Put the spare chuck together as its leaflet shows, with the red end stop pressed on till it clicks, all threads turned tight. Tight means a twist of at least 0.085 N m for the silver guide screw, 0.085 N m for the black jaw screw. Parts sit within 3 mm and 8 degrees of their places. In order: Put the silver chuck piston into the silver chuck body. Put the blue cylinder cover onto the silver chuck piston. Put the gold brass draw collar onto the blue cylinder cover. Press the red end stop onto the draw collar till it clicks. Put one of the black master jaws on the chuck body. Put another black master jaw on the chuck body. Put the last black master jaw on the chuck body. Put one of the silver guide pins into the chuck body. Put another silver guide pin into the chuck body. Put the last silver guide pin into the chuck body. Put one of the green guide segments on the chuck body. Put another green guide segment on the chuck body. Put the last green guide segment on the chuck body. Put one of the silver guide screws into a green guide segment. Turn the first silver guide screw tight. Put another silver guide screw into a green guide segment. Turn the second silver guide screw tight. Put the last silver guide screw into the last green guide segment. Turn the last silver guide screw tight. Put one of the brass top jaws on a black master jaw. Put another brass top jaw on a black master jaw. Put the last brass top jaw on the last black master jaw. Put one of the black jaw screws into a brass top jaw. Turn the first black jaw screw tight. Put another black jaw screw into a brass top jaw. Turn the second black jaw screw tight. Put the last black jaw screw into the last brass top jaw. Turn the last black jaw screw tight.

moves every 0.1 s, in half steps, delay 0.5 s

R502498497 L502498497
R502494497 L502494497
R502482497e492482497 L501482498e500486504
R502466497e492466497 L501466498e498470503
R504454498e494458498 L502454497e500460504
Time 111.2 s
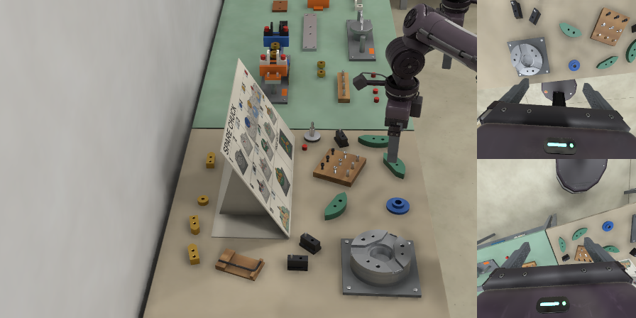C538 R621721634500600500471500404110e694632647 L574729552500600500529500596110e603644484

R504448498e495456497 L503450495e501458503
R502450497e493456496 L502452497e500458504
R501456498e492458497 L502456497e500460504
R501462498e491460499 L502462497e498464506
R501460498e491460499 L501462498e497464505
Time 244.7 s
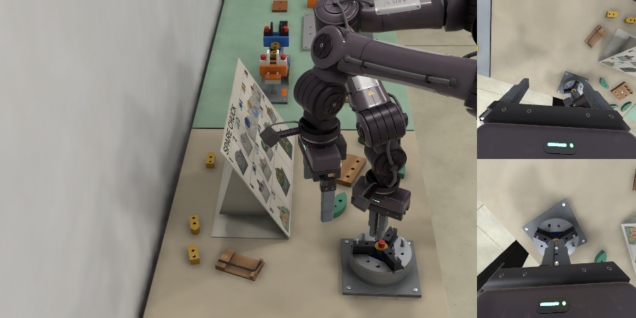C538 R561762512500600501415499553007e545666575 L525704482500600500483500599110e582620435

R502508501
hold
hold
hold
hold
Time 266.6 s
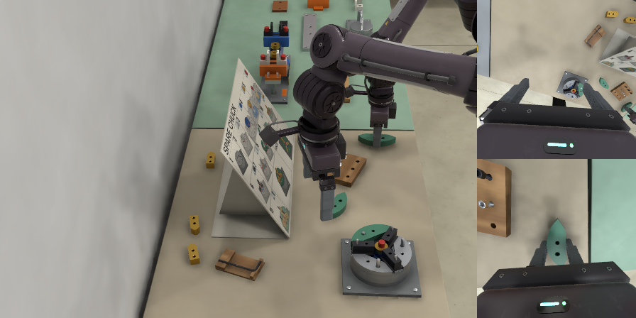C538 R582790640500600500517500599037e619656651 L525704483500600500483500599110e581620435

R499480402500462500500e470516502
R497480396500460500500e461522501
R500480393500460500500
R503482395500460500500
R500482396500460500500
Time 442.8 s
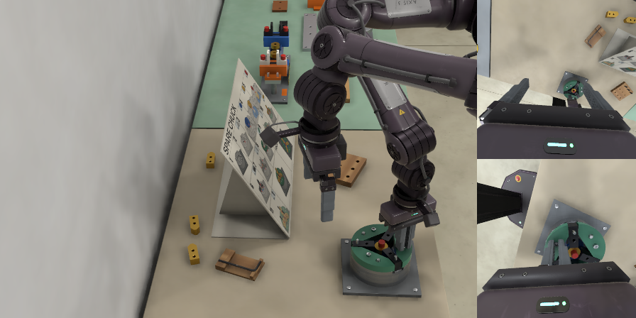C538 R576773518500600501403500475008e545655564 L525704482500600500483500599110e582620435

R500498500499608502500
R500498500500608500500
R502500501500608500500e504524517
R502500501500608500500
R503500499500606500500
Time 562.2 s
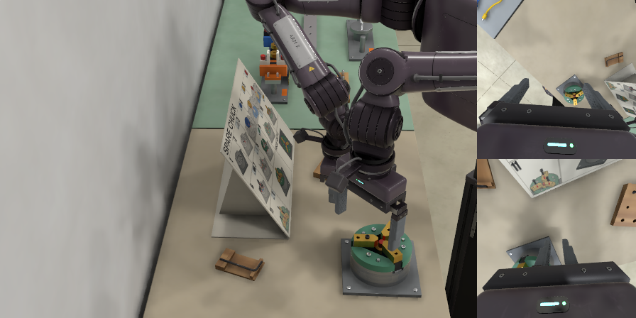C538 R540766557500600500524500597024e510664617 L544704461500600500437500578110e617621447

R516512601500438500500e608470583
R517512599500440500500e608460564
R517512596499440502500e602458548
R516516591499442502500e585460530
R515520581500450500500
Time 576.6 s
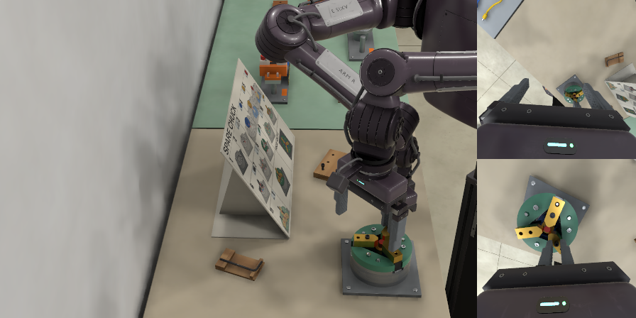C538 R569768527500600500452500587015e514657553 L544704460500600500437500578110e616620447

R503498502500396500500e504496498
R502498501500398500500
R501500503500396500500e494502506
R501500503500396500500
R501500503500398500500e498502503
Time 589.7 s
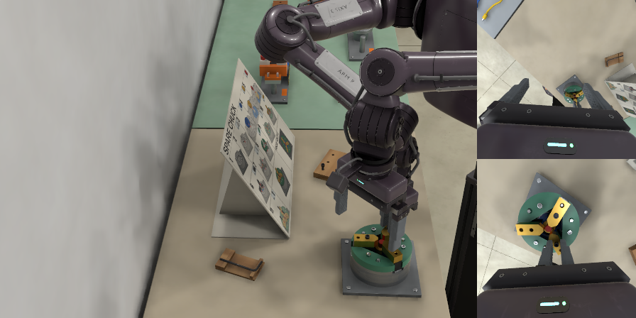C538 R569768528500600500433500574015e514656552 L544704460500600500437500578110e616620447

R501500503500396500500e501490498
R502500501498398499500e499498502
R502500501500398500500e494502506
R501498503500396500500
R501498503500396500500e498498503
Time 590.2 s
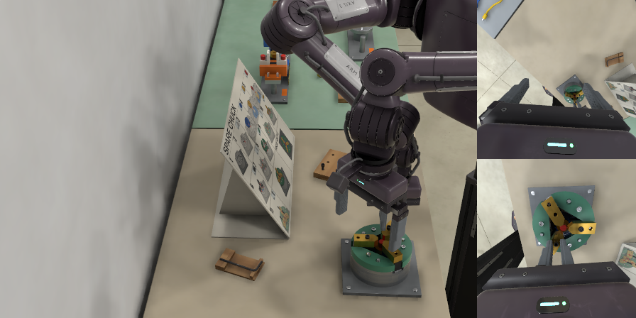C538 R569768528500600500402500483015e518648547 L544704460500600500437500578110e616620447

R502500501500396500500
R502500501500396500500e498502503
R502498501500402500485
R502500504500438500500e500496500
R502500501500478500500
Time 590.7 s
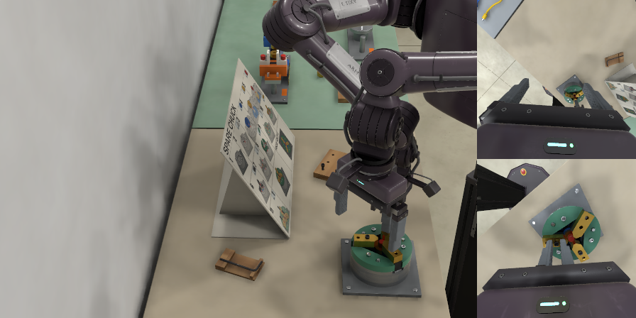C538 R569768528500600500461500408015e518648547 L544704460500600500437500578110e616620447

R502500501500496500500
hold
hold
hold
hold
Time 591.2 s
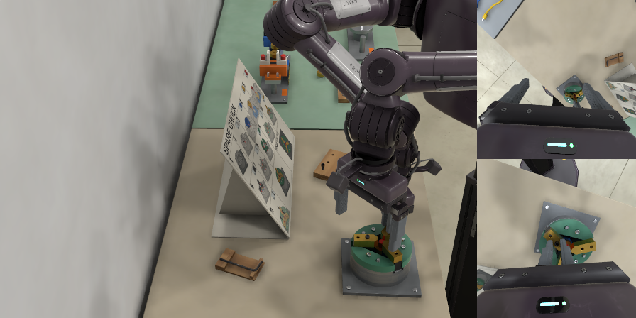C538 R569768528500600500528500404014e519647546 L544704460500600500437500578110e616620447

R501498503500544500500
R501498503500590500500
R501500503500604500500
R502500501499602502500
R502498501499604502500
R502498501500604500500
R500500500500604500500e488522516
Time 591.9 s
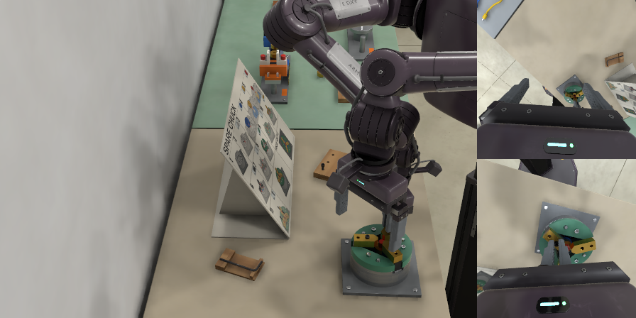C538 R569768528500600500505500400008e517650548 L544704460500600500437500578110e616620447

R500500500500604500500
R502500501499604502500
R501500503499606502500
R499500502500604500500
R499500502500604500500
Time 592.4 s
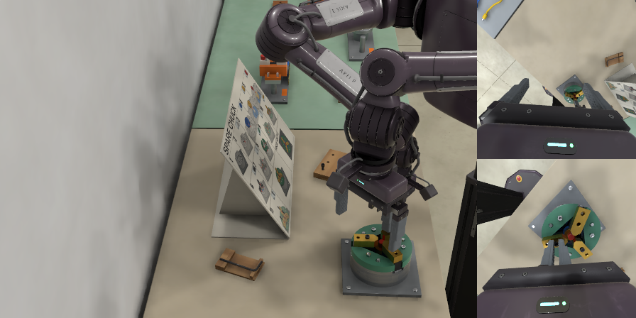C538 R569768528500600500418500442008e513658553 L544704460500600500437500578110e616620447

R501500503499604502500e497520512
R501500503499604502500
R499500502502604501500
R499500502502604501500
R501500503500604500500e497516512
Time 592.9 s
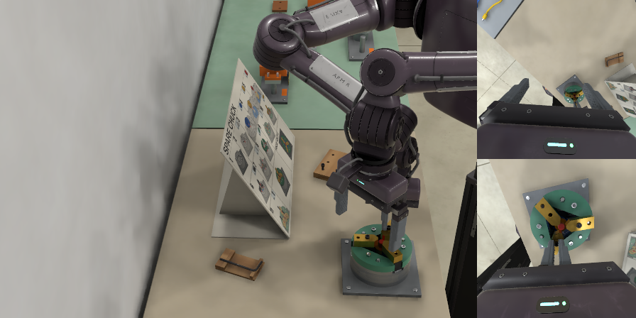C538 R569768528501600500408501538008e511666559 L544704460500600500437500578110e616620447

R501500503500604500500
R501500503502604501500e499498497
R501500503502604501500
R501500503500604500500e502494497
R501500503500604500500e498488496
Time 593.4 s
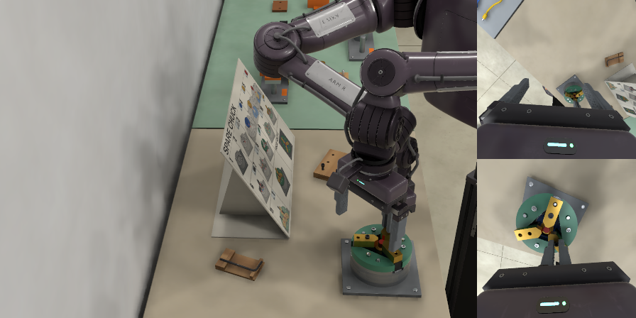C538 R570768528500600500473500596008e511672562 L544704460500600500437500578110e616620447

R501500503500604500500
R501500503500604500500e501504503
R501500503500604500500e499494497
R501500503500598500510
R501500503500562500507
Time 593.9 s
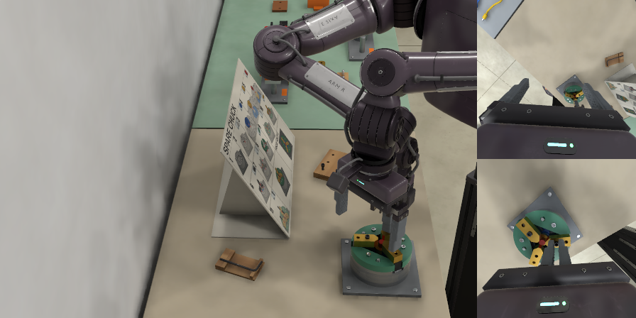C538 R569768528500600500568500574008e511673563 L544704460500600500437500578110e616620447

R501500503500524500500
hold
R502500501500492500500
R502498501500454500500e503486492
R503498502499416502500
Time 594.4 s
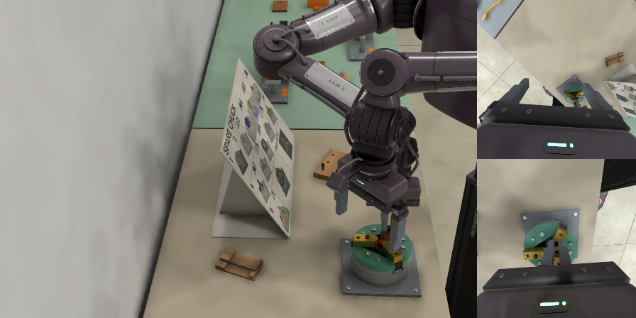C538 R569768528500600500598500479008e511674564 L544704460500600500437500578110e616620447

R504498500499398502500e501474484
R503498499500396500500
R502498501500396500500
R501500503500396500500e503474488
R502498501500396500500
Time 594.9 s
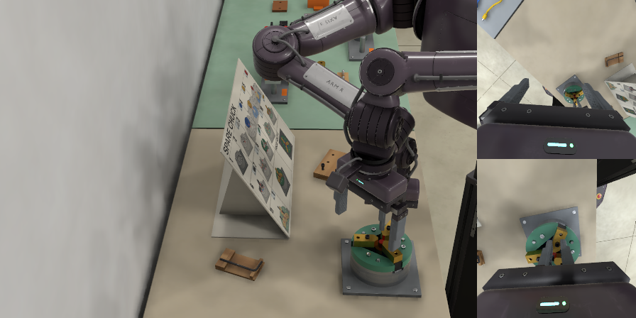C538 R569768528500600500600500498015e511672562 L544704460500600500437500578110e616620447

R502498501500396500500
R502500501500396500500e505472484
R502498501499396502500
R502498501499396502500
R503498502500396500500e509470482
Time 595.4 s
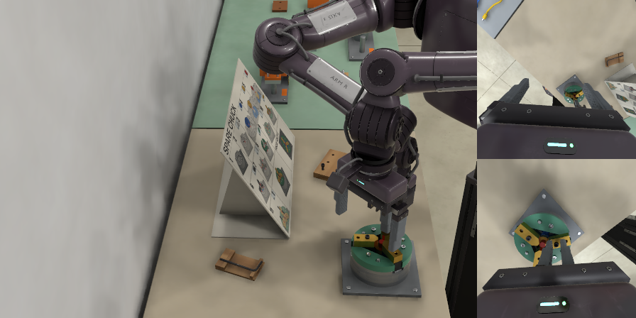C538 R569768528500600500564500577015e511666559 L544704460500600500437500578110e616620447

R501498503500396500500
R501500503500396500500
R502500501500396500500
R502498501500396500500e514466483
R501498503500396500500
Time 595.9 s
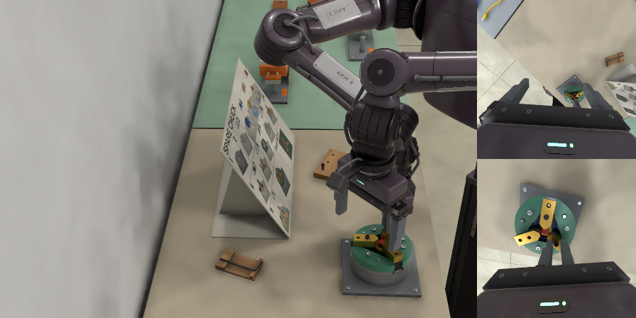C538 R569768528500600500468500595015e513659554 L544704460500600500437500578110e616620447

R502498501500396500500e507484493
R503498502500396500500e500492500
R502498501500396500500e498500503
R500500500500396500500e499500502
R502500501500398500500e500496500
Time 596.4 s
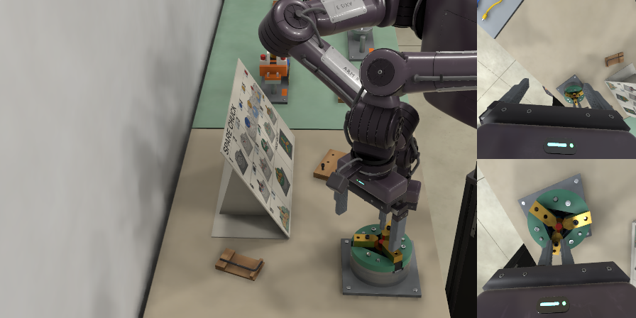C538 R569768528500600500401500514015e518649547 L544704460500600500437500578110e616620447

R502498501500398500500e499498502
R501498503500396500500e498494503
R501498503500396500500e498500503
R502500501500404500485
R502500501500438500500
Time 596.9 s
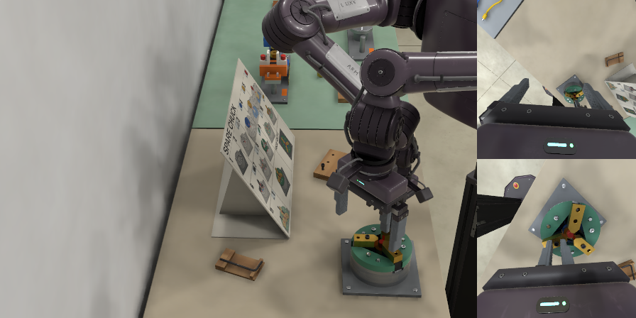C538 R569768528500600500435500424015e518648547 L544704460500600500437500578110e616620447

R502498501500476500500
hold
hold
hold
hold
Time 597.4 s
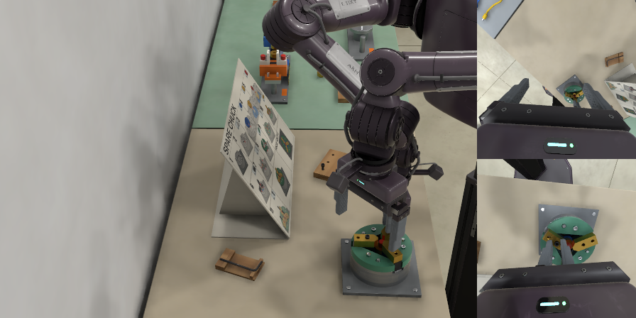C538 R569768528500600500517500402015e519648546 L544704460500600500437500578110e616620447

R501500503500544500500
R501500503500590500500
R502500501500604500500
R502500501500604500500
R502500501500604500500
R502500501499604502500
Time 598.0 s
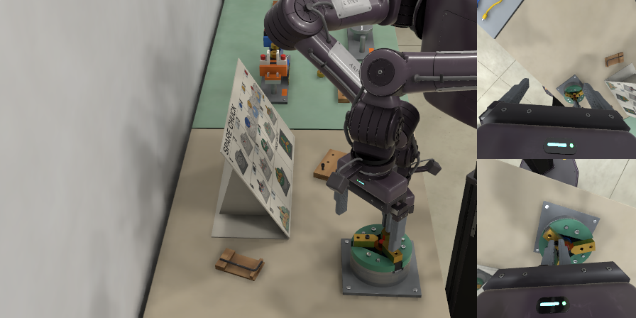C538 R569768528500600500514500401008e518648547 L544704460500600500437500578110e616620447

R502500501499604502500
R502500501498604499500e489522521
R502500501498604499500
R502500501500604500500
R502500501500604500500
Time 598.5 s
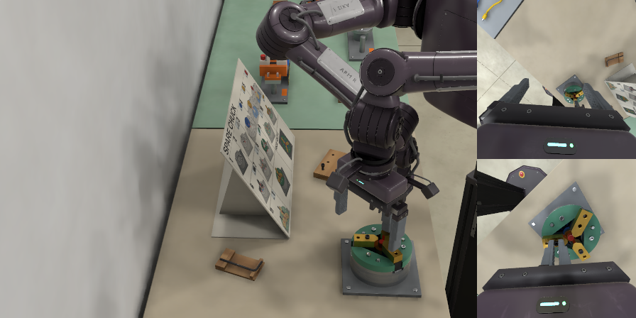C538 R569768528500600500424500435008e514657552 L544704460500600500437500578110e616620447

R502500501500604500500
R502500501500604500500
R499500502500604500500e499518513
R499500502500604500500
R499500502502604501500
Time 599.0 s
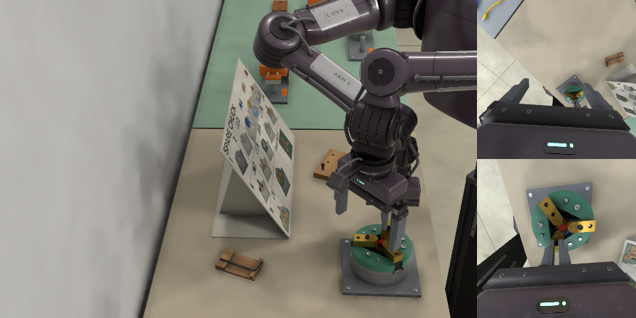C538 R569768528500600500405500530008e512664558 L544704460500600500437500578110e616620447

R499500502502604501500
R499500502501604503500
R501500503501604503500e500500496
R501500503500604500500e500490496
R500500504500604500500e499496502
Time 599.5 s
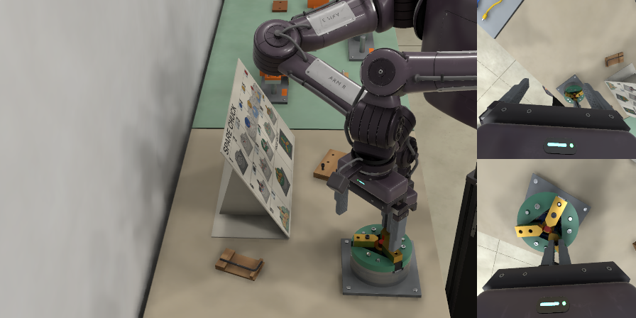C538 R570768528501600500474500597008e511671562 L544704460500600500437500578110e616620447

R500500504500604500500e498492499
R500500504500604500500
R500500504502604501500e501508503
R501500506502604501500e498494496
R501500506500596500510
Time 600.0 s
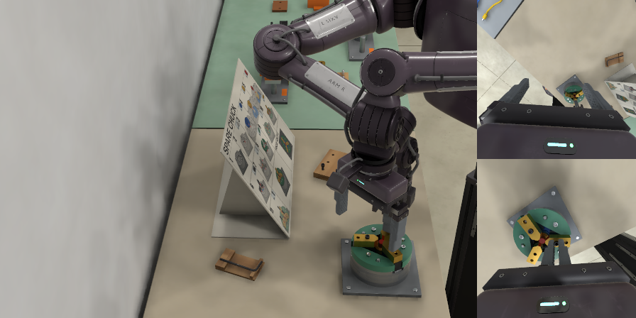C538 R569768527500600499568500573008e511673563 L544704460500600500437500578110e616620447

R501500506500560500507e501502503
R501500506500522500500
hold
R502500504502492501500
R503500502502456501500
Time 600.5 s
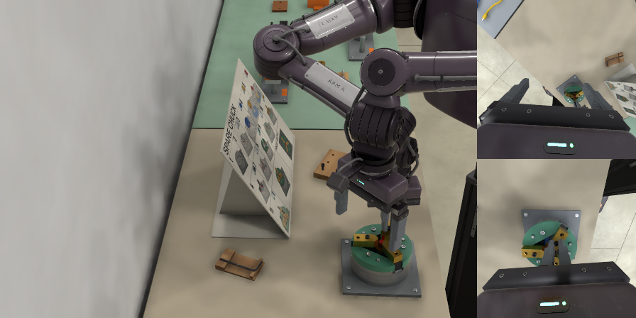C538 R569768527500600500599500484008e511673563 L544704460500600500437500578110e616620447

R503498499500416500500
R503498499500398500500e498474489
R502498501500396500500
R502498501500396500500
R503500502500396500500e504472483
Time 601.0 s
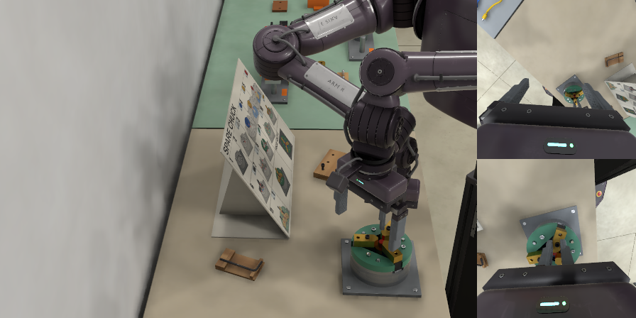C538 R569768528500600500598500481015e511673563 L544704460500600500437500578110e616620447

R502500501500396500500
R502498501500396500500
R502498501500396500500
R501498503500396500500e507470485
R501498503500396500500
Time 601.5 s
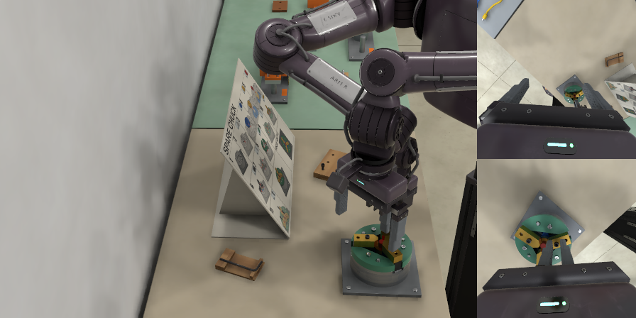C538 R569768528500600500571500570015e511668559 L544704460500600500437500578110e616620447

R502498501498396499500
R502498501498396499500e511468483
R502500501499396502500
R503500502500396500500
R503498502500396500500
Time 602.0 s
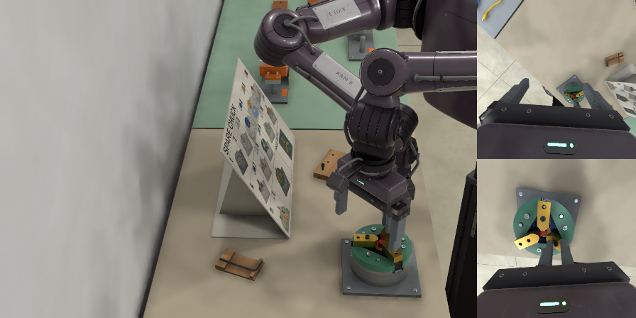C538 R569768528500600500479500598015e513660554 L544704460500600500437500578110e616620447

R502498501500396500500
R500498500500396500500e507484493
R501498503500396500500e505492496
R501498503500396500500e499496502
R501500503500396500500e499498502
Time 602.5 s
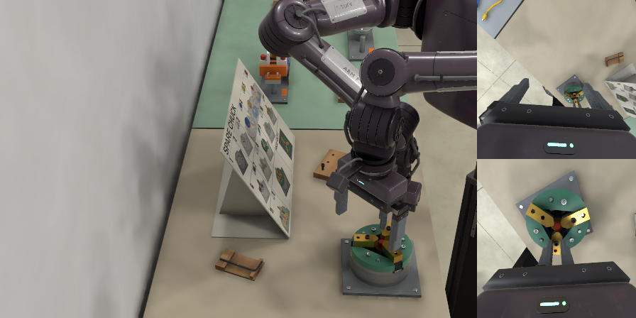C538 R569768528500600500406500534015e516652549 L544704460500600500437500578110e616620447

R502500501500396500500e499502502
R502498501500396500500e498500503
R502498501500396500500e498502503
R502498501500396500500e499498502
R502500501500404500485
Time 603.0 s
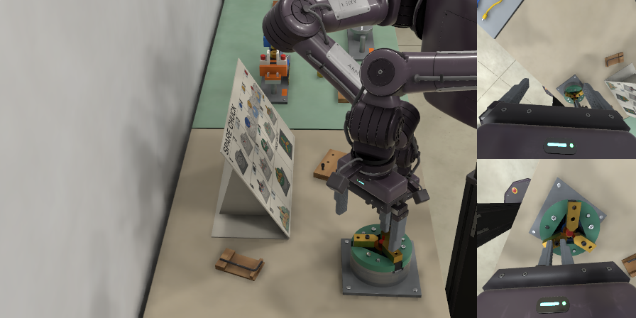C538 R569768528500600500428500431015e518648547 L544704460500600500437500578110e616620447

R501500503500438500500
R502500501500476500500
R502498501
hold
hold
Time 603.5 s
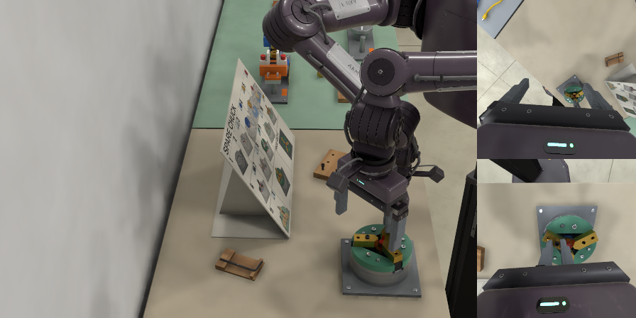C538 R569768528500600500518500402015e519647546 L544704460500600500437500578110e616620447

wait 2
R501498503500546500500
R501498503500590500500
R501498503500602500500
R501498503500602500500
R501498503500604500500
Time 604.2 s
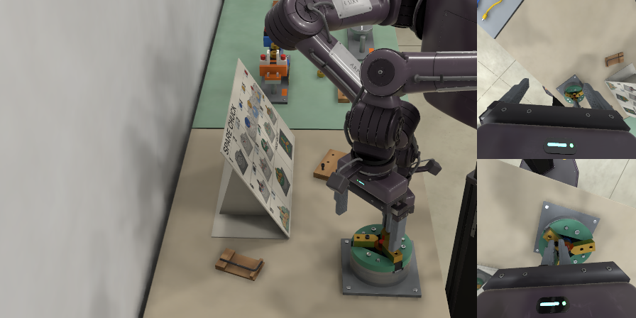C538 R569768528500600500528500404008e520646545 L544704460500600500437500578110e616620447

R501498503499604502500
R501498503499604502500e489524517
R501500503500604500500
R501500503500604500500
R501498503500604500500
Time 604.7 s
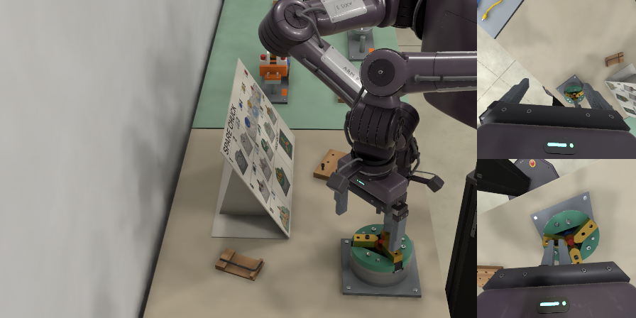C538 R569768528500600500447500415008e515655551 L544704460500600500437500578110e616620447

R501500503500604500500e493520515
R501500503500604500500
R501498503500604500500
R501500503502604501500
R501500503502604501500
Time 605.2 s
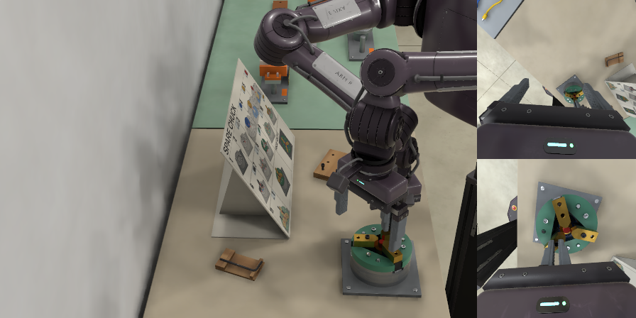C538 R569768528500600500400500500008e512663557 L544704460500600500437500578110e616619447

R501500503500604500500
R501500503500602500500e500518512
R501500503500602500500
R501500503502604501500e499496497
R501500503502604501500
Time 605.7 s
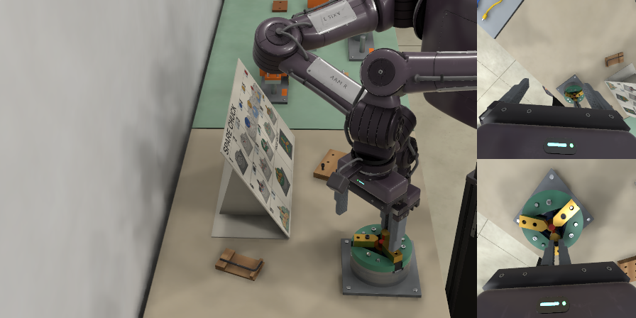C538 R569768527500600500438500579008e511668560 L544704460500600500437500578110e616620447

R501500503500604500500e500508507
R501500503500604500500e498492499
R502500501500604500500
R502500501500604500500e501510506
R501500503500604500500e502494497
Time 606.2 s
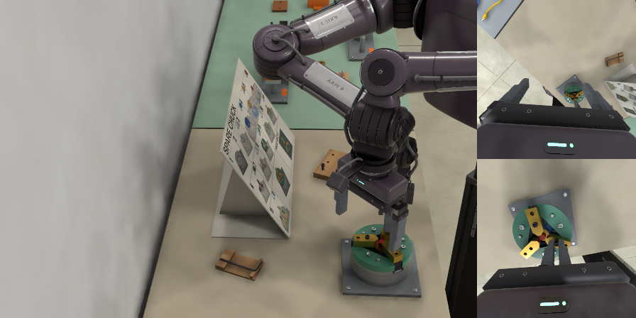C538 R569768528500600500542500591008e511673563 L544704460500600500437500578110e616620447

R501500503500598500510
R501500503500560500507e501502503
R501500503500522500500
R501500503499506502500
R502498501499494502500
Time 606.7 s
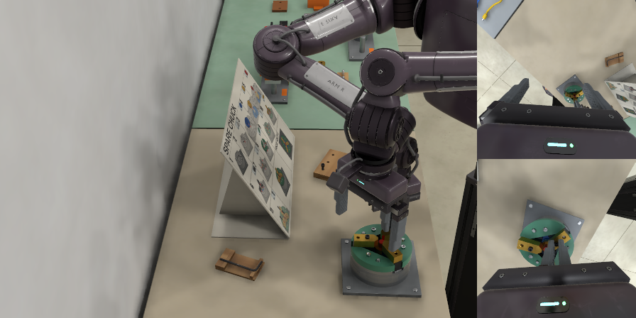C538 R569768528500600500599500513008e511672563 L544704460500600500437500578110e616620447

R503498499500456500500
R503498499500420500500
R502498501500404500500e503476488
R503500502500402500500
R502500501500402500500
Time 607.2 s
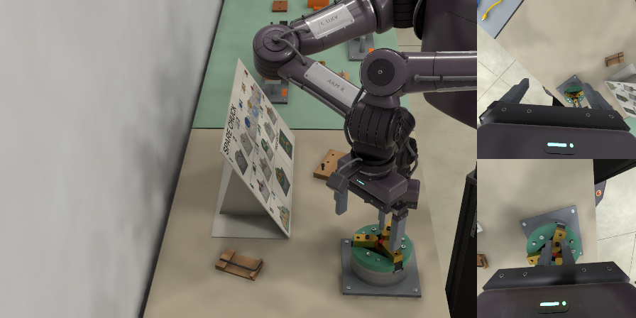C538 R569768528500600500597500474015e511673563 L544704460500600500437500578110e616620447

R502498501500402500500e501472487
R502498501499402502500
R502498501499402502500
R502500501500402500500
R502500501500402500500e508470484
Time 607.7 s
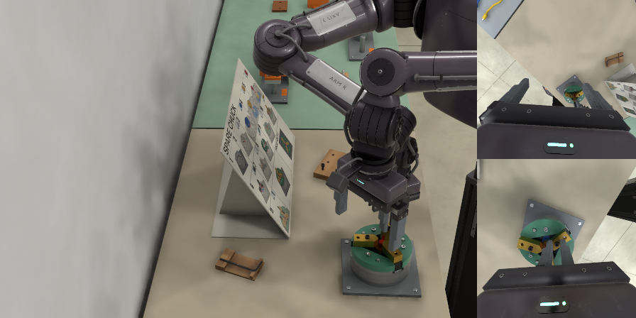C538 R569768528500600500586500552015e511668560 L544704460500600500437500578110e616620447

R501498503500402500500
R502498501500402500500
R503498502500402500500
R502498501499402502500e512474481
R502500501500402500500
